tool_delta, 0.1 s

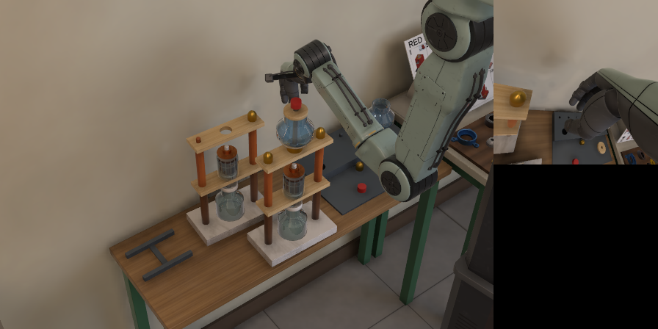R 88 1167 1485, -4 100 2, -11 -3 99, 31, tips 20 30 149, 31 80 150, 8 81 150, -14 48 79. Base. Camera 1509, -2 68 73, 100 2 0

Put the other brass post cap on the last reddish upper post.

R462510525499499515499t500501500i500500500m500500500r500500500
